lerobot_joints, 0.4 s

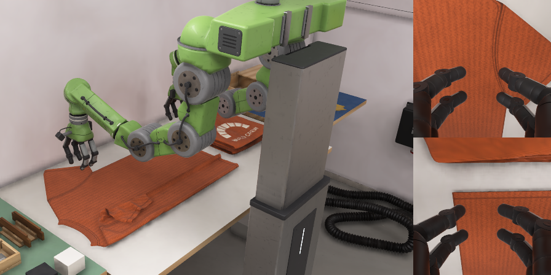R joints 10 14 35 63 121 147 -70, 564 -283 920, 0 0 -100, -100 -1 0, 40, tips 19 -28 147, 18 28 147, -18 28 146, -18 -27 146. L joints 3 8 44 59 123 145 -60, 559 224 920, 0 0 -100, 100 1 0, 40, tips 18 28 146, 18 -28 146, -18 -28 147, -18 28 146. Torso joints 751. Base. Camera -664 1171 1776, 53 -72 -44, -78 -62 6
{"right_j1.pos": 10.0, "right_j2.pos": 13.9, "right_j3.pos": 35.3, "right_j4.pos": 63.1, "right_j5.pos": 120.8, "right_j6.pos": 146.6, "right_j7.pos": -69.5, "right_grip.pos": 31, "right_thumb_x.pos": 18.5, "right_thumb_y.pos": -28.0, "right_thumb_z.pos": 146.8, "right_index_x.pos": 18.4, "right_index_y.pos": 27.6, "right_index_z.pos": 146.6, "right_middle_x.pos": -18.4, "right_middle_y.pos": 27.7, "right_middle_z.pos": 146.4, "right_ring_x.pos": -18.4, "right_ring_y.pos": -27.4, "right_ring_z.pos": 146.4, "left_j1.pos": 3.2, "left_j2.pos": 7.7, "left_j3.pos": 44.4, "left_j4.pos": 59.2, "left_j5.pos": 122.5, "left_j6.pos": 144.6, "left_j7.pos": -60.3, "left_grip.pos": 32, "left_thumb_x.pos": 18.4, "left_thumb_y.pos": 27.6, "left_thumb_z.pos": 146.3, "left_index_x.pos": 18.4, "left_index_y.pos": -28.2, "left_index_z.pos": 146.4, "left_middle_x.pos": -18.4, "left_middle_y.pos": -28.1, "left_middle_z.pos": 146.9, "left_ring_x.pos": -18.4, "left_ring_y.pos": 27.9, "left_ring_z.pos": 146.4, "t1.pos": 751.0, "forward.pos": 0.0, "left.pos": 0.0, "turn_left.pos": 0.0}

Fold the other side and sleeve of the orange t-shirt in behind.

{"right_j1.pos": 9.6, "right_j2.pos": 15.8, "right_j3.pos": 34.2, "right_j4.pos": 62.0, "right_j5.pos": 121.3, "right_j6.pos": 146.0, "right_j7.pos": -68.6, "right_grip.pos": 32, "right_thumb_x.pos": 18.5, "right_thumb_y.pos": -27.5, "right_thumb_z.pos": 146.9, "right_index_x.pos": 18.4, "right_index_y.pos": 27.7, "right_index_z.pos": 146.7, "right_middle_x.pos": -18.4, "right_middle_y.pos": 27.9, "right_middle_z.pos": 146.4, "right_ring_x.pos": -18.4, "right_ring_y.pos": -27.7, "right_ring_z.pos": 146.4, "left_j1.pos": 3.2, "left_j2.pos": 12.3, "left_j3.pos": 41.5, "left_j4.pos": 56.6, "left_j5.pos": 123.9, "left_j6.pos": 142.8, "left_j7.pos": -58.9, "left_grip.pos": 32, "left_thumb_x.pos": 18.4, "left_thumb_y.pos": 27.6, "left_thumb_z.pos": 146.3, "left_index_x.pos": 18.4, "left_index_y.pos": -28.9, "left_index_z.pos": 146.7, "left_middle_x.pos": -18.4, "left_middle_y.pos": -28.7, "left_middle_z.pos": 146.8, "left_ring_x.pos": -18.4, "left_ring_y.pos": 28.0, "left_ring_z.pos": 146.4, "t1.pos": 751.0, "forward.pos": 0.0, "left.pos": 0.0, "turn_left.pos": 0.0}
